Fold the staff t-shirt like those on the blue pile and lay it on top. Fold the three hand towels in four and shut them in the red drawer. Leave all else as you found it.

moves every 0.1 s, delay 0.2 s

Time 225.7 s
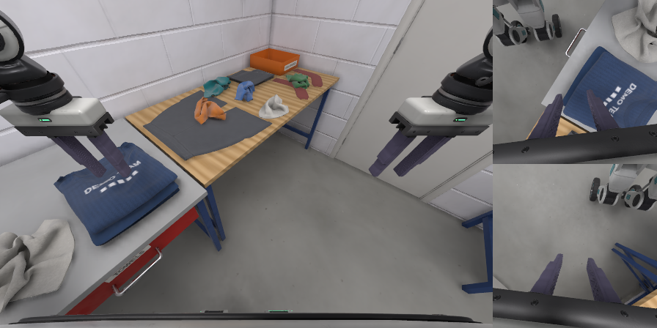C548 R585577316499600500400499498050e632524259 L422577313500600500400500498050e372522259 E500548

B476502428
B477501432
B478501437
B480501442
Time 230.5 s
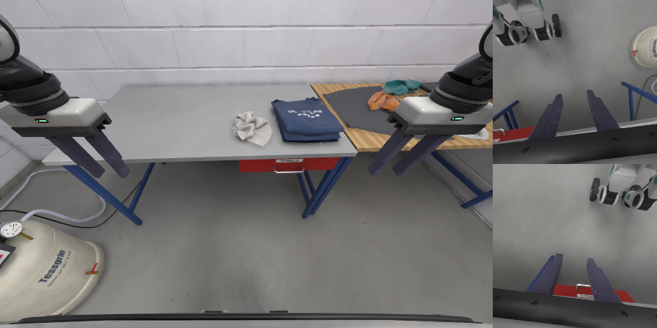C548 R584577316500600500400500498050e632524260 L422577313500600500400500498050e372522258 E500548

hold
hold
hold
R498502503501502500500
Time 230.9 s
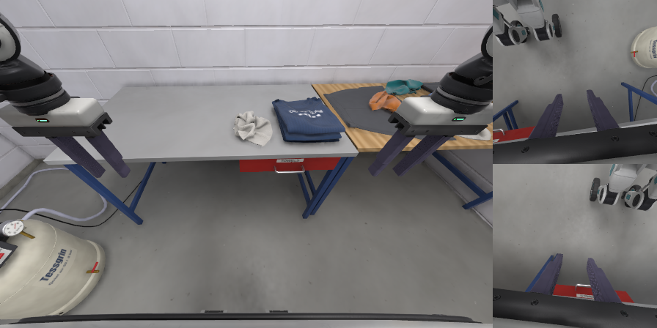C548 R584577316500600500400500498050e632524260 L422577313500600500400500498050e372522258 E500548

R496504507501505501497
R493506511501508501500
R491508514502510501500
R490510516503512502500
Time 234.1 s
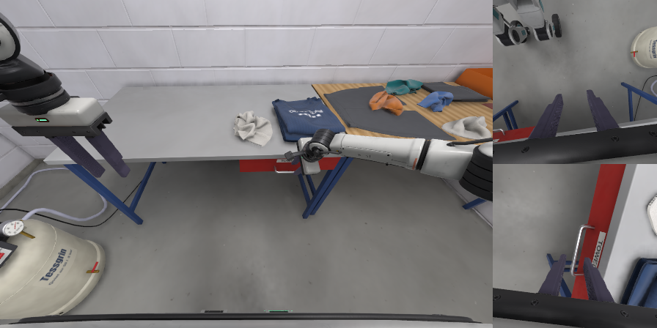C548 R554641373498591541493459591036e602550294 L422577313500600500400500498050e372522258 E500548

hold
R500500500
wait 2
R500503501
R500506503500500500497
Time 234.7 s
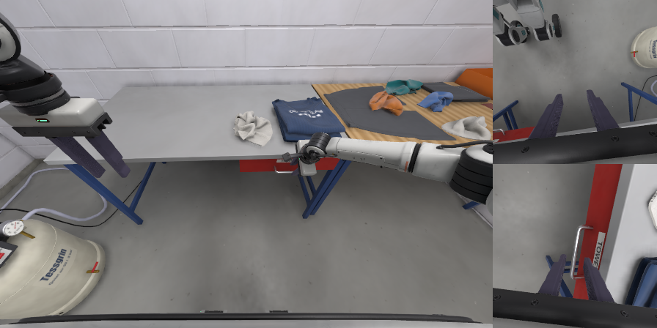C548 R554643374498591542496458591036e601551294 L422577313500600500400500498050e372522258 E500548

R500510505
R500512506
R500514507
R500516507
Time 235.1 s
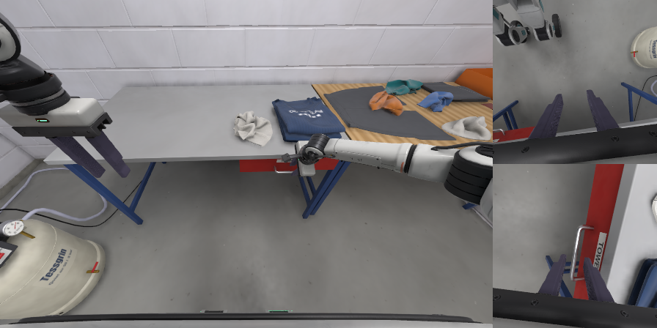C548 R554646375498591542496458591034e598554295 L422577313500600500400500498050e372522258 E500548

R500517508
R499516508
R499515507
R500512506
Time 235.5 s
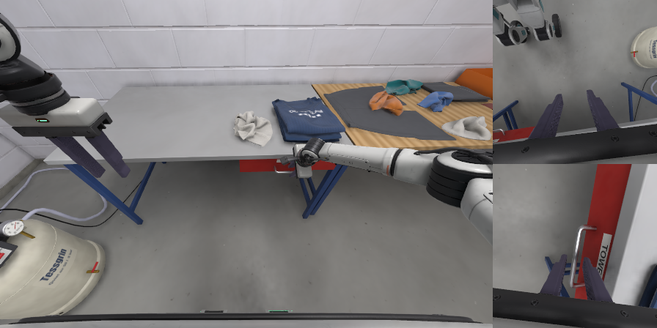C548 R554652378498591542496458591033e595557296 L422577313500600500400500498050e372522258 E500548

R500509505
R500506504
hold
R500501500
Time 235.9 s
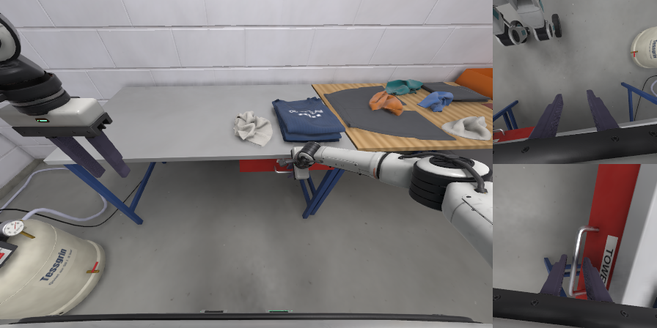C548 R553658381498591542496458591033e590561297 L422577313500600500400500498050e372522258 E500548

hold
hold
R500500500500500500485
hold
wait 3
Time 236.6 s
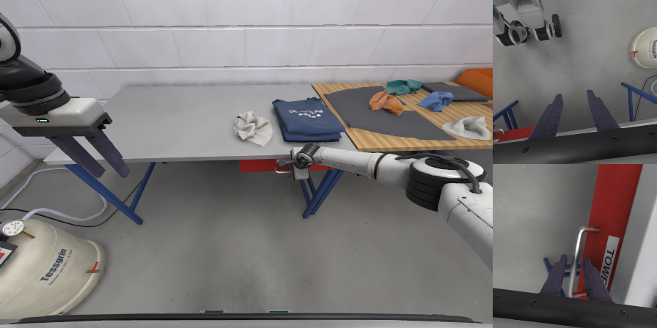C548 R553659381498591542495458591033e589562297 L422577313500600500400500498050e372522258 E500548

hold
R500500500500500500482
hold
hold
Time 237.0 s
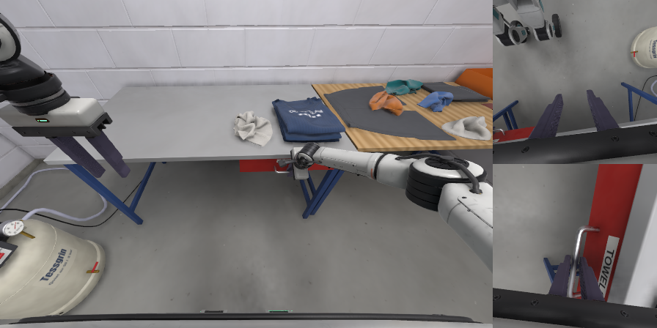C548 R553659381498591542495458591011e589562297 L422577313500600500400500498050e372522258 E500548

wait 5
R500500498
R500500494
R501500488499501500500
R501500481498501500500
R501501476
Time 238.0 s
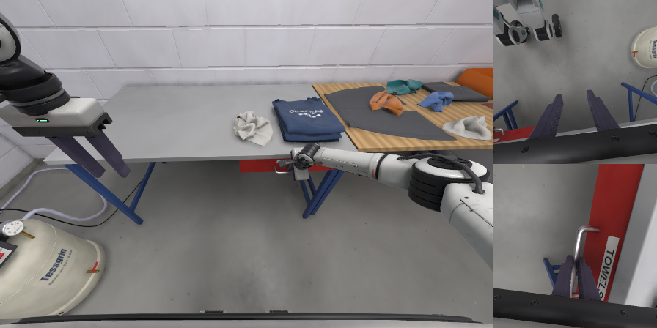C548 R553659379498591542495458590012e591561296 L422577313500600500400500498050e372522258 E500548

R501501474497500500500
R501501475496500501500
R501501474
R501501474497501500500
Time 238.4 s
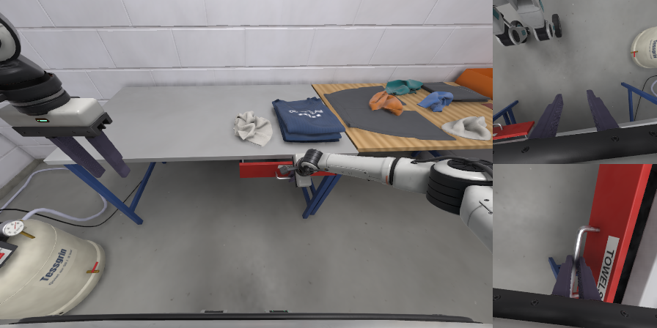C548 R554659371498591540495460591012e596560294 L422577313500600500400500498050e372522258 E500548

R501501474496501500500
R501501474
R501501474497500501500
R501501474497500501500
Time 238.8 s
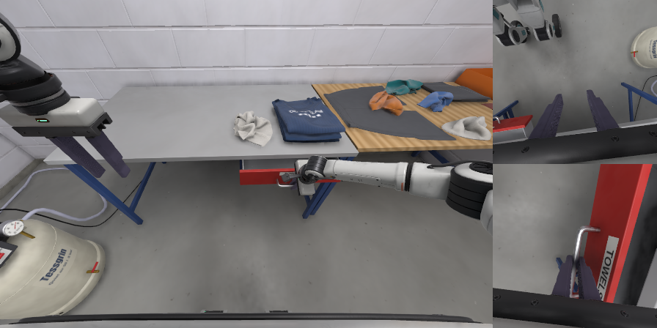C548 R554659360499593537495463593012e602559291 L422577313500600500400500498050e372522258 E500548

R501501474497501500500
R501501474497501500500
R501501474497500500500
R501501474496500501500
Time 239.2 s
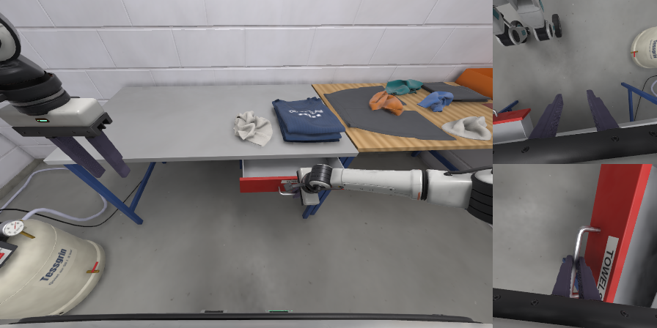C548 R555659347499594535495465594012e609558286 L422577313500600500400500498050e372522258 E500548

R501501474
R501501475497501500500
R501501474497501500500
R501501476497501500500
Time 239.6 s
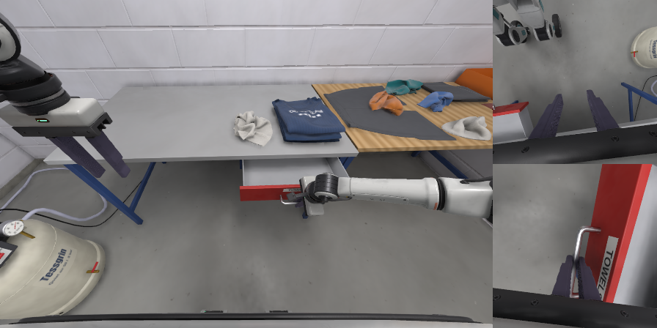C548 R555659338498595532495468595012e612558283 L422577313500600500400500498050e372522258 E500548

R501501479
R501501484497500501500
R501501487
R500501492
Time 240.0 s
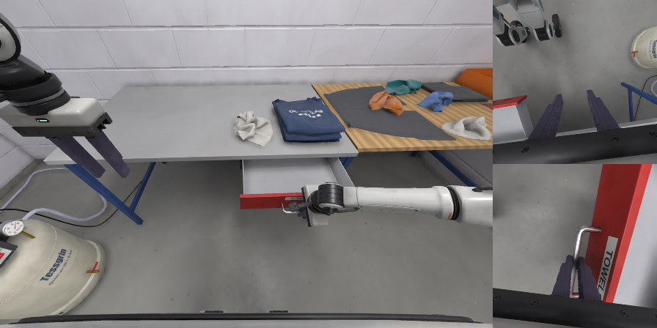C548 R556659328499596530495470595012e615558280 L422577313500600500400500498050e372522258 E500548

R500501496499501500500
hold
hold
hold
R500501498
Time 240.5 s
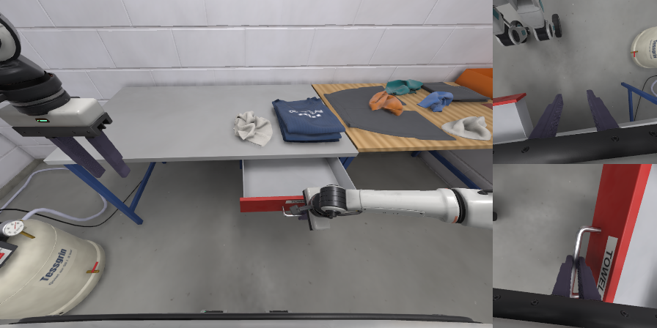C548 R556659326499596528495472596012e617558279 L422577313500600500400500498050e372522258 E500548

R500501496
R500501494
R500501493499501500500
R500501493
R500501494
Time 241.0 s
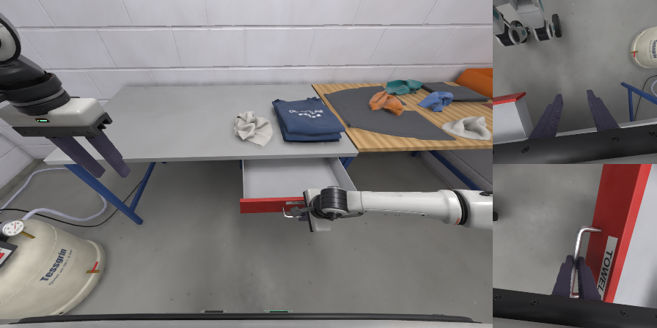C548 R556659324499596528495472596012e617558279 L422577313500600500400500498050e372522258 E500548

R500501494498501500500
R500501493
R500501493
R500501493
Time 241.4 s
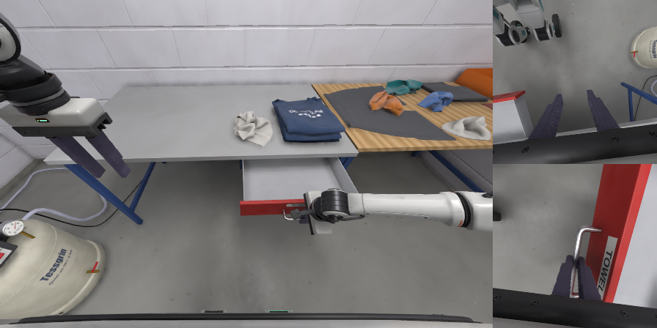C548 R556659321499596526495474596012e618558278 L422577313500600500400500498050e372522258 E500548

R500501494
R500501493
R500501493498501501500
R500501493
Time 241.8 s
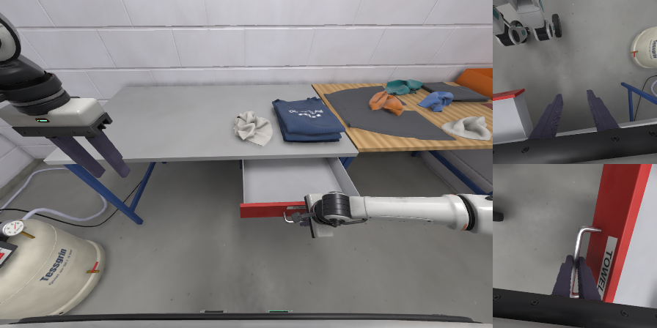C548 R556659319499596527495473596012e618558277 L422577313500600500400500498050e372522258 E500548

R500501494
R500501493
R500501493
R500501493498501501500
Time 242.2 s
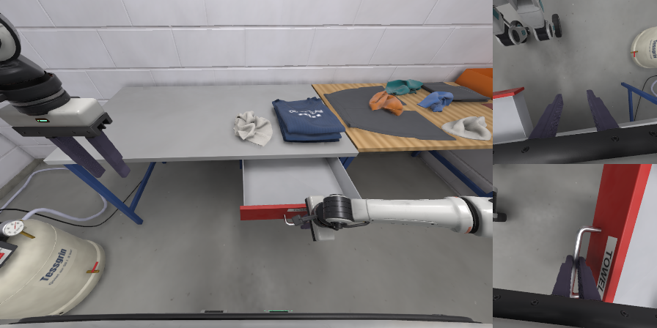C548 R556659316499597526495474597012e619558276 L422577313500600500400500498050e372522258 E500548

R500501494
R500501494
R500501493
R500501493
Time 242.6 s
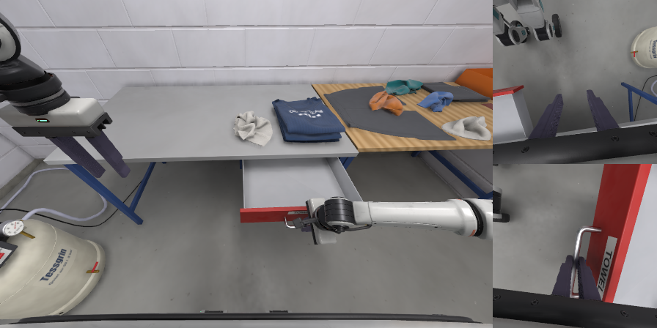C548 R556659314499597525495475597012e620558276 L422577313500600500400500498050e372522258 E500548

R500501493498501500500
R500501494
R500501494
R500501493499501501500
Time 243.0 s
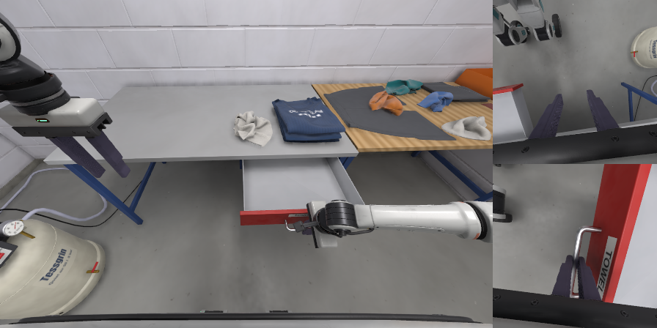C548 R557659311500597523495477597012e620559275 L422577313500600500400500498050e372522258 E500548

R500501493
R500501493
R500501493498501501500
R500501493
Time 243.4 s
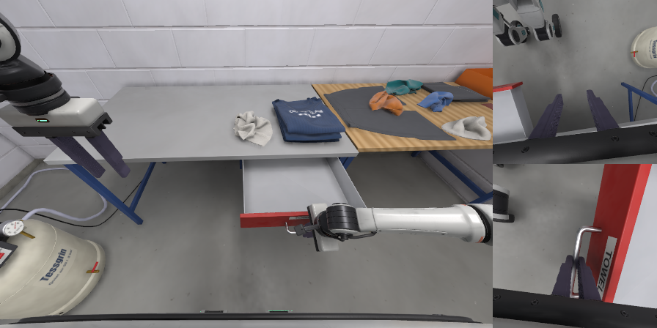C548 R557659308500597523495477597012e621559274 L422577313500600500400500498050e372522258 E500548

R500501494
R500501493
R500501493
R500501493498501501500
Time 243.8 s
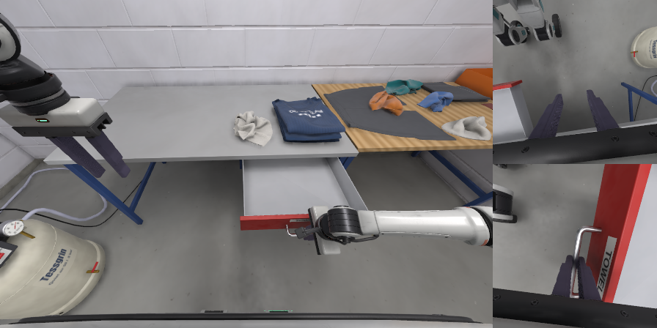C548 R557659306499597522495478597012e622559273 L422577313500600500400500498050e372522258 E500548

R500501494
R500501494e500497501
R500501495e500498501
hold
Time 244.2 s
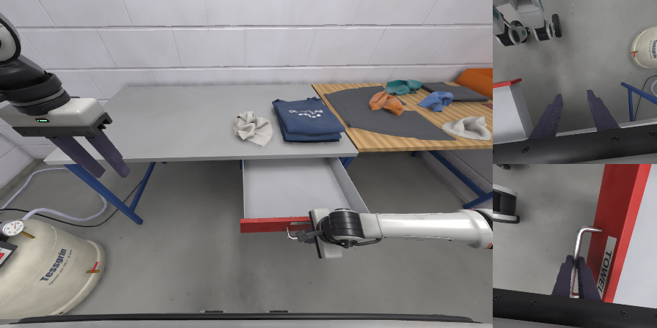C548 R557659304499598521495479598012e622559272 L422577313500600500400500498050e372522258 E500548

hold
hold
R499501500499501501507
hold
R499501500499501501510
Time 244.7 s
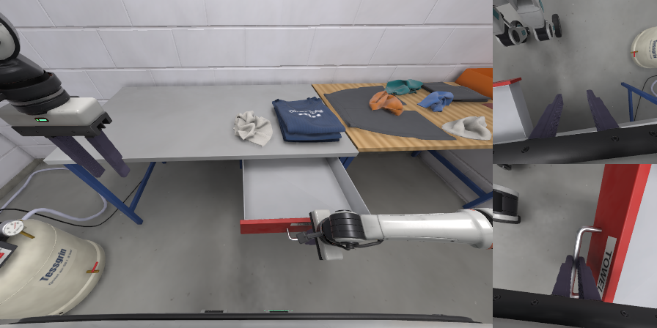C548 R557659303499598521495479598012e622558273 L422577313500600500400500498050e372522258 E500548

R499501500500501501508
hold
hold
hold
R500500501500501500500
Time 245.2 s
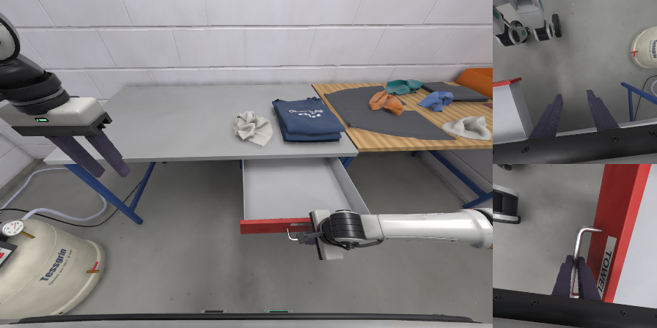C548 R557659303499598521495479598012e622558273 L422577313500600500400500498050e372522258 E500548

R500500501500501500510
hold
hold
hold
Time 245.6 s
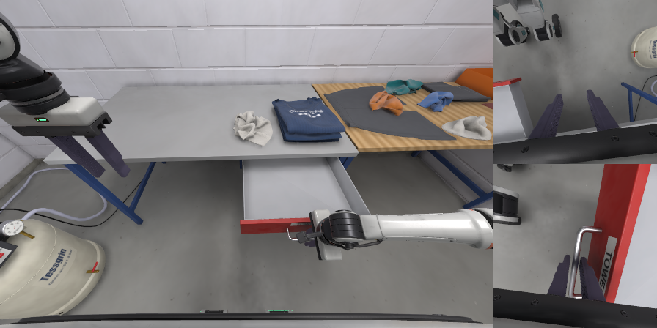C548 R557659303499598521496479598020e622558273 L422577313500600500400500498050e372522258 E500548

hold
hold
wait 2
R500492498
R500484496499500500500
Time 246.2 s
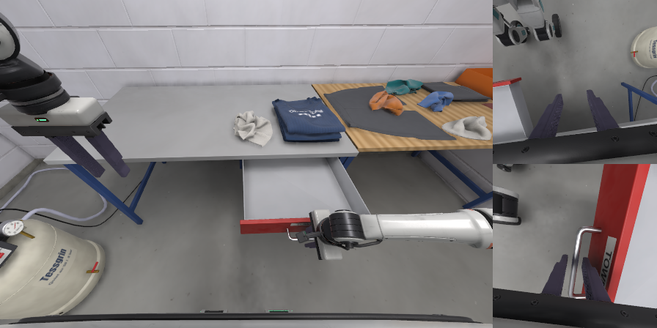C548 R557659303499598521497479598030e622558273 L422577313500600500400500498050e372522258 E500548

R500477495
R499471495499500500503
R500467494498500500500
R501465494498499499500
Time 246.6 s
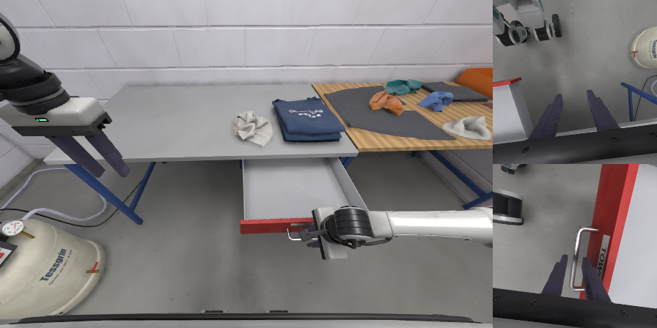C548 R557649301499598520497480598030e625554271 L422577313500600500400500498050e372522258 E500548

R502466496498496499500
R502469497497494499503
R503471499497490499500e505482496
R503472501497487499500e505482496
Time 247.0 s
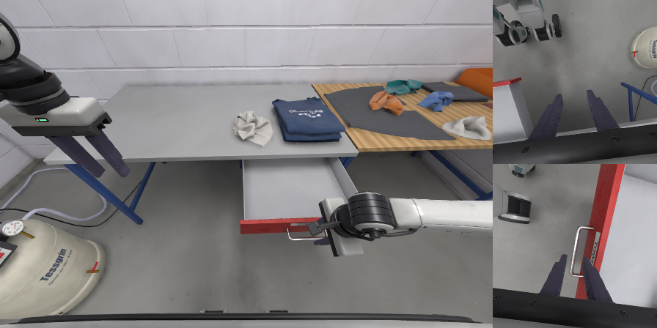C548 R557636299499599517492483598034e627549269 L422577313500600500400500498050e372522258 E500548

R504474501497487499500e503485496
R505475502497487499500
R507476503497486498500
R507477504497486498503
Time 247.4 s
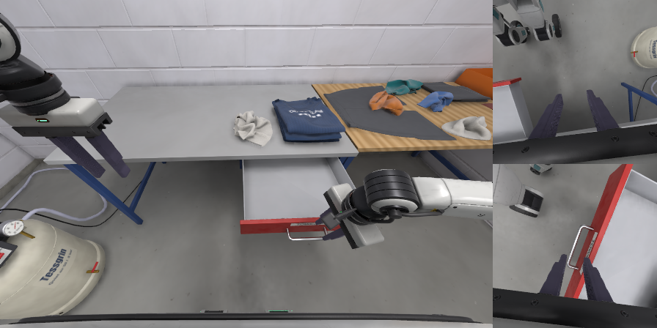C548 R559623299497599512472488595034e630540266 L422577313500600500400500498050e372522258 E500548

R507478505497486499500
R507478505497486499504
R508479504497487498500
R508480505497487498504
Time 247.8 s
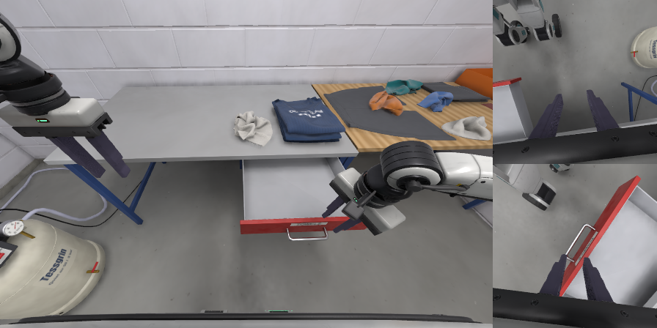C548 R562614301497600508454492588034e631537264 L422577313500600500400500498050e372522258 E500548

R508481506497486499500
R508481505497486499500
R508482505497486498500
R508482505498486498500
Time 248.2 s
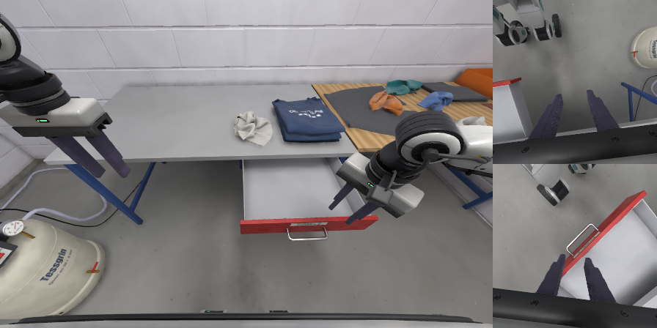C548 R565605303498600503436497577039e631534263 L422577313500600500400500498050e372522258 E500548

R508483505499487499500
R508483505499487500503
R508484506500486500500
R509484506500486499500
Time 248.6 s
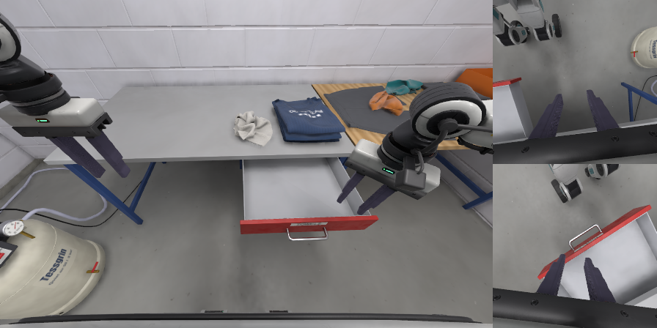C548 R569596305499600500420500560039e632531263 L422577313500600500400500498050e372522258 E500548

R509485506500486499500e500492498
R508485506500486500500
R509485507500486500500
R510486507500486500500
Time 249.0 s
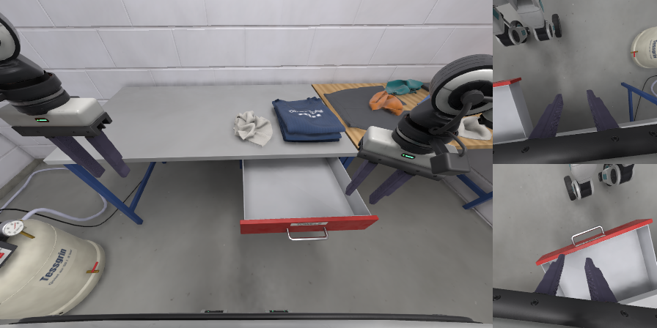C548 R573589308500600500410500543042e632529262 L422577313500600500400500498050e372522258 E500548

R510487507500486500500
R509487506500486500503
R509488507500486500500
R510489507500486499500
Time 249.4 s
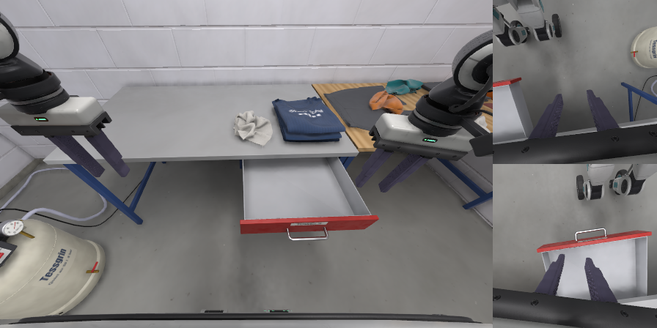C548 R577583311499600500403499522042e632528261 L422577313500600500400500498050e372522258 E500548

R509490507500488499500
R508492506500490500500
R506494504500492500500
R504496503500495500500
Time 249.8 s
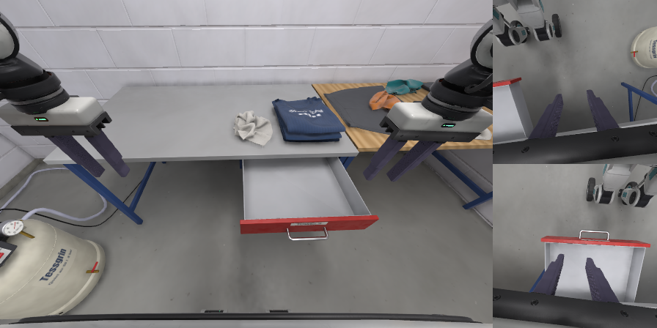C548 R581578314500600499400500501045e632527261 L422577313500600500400500498050e372522258 E500548

hold
hold
R500500500
hold
hold
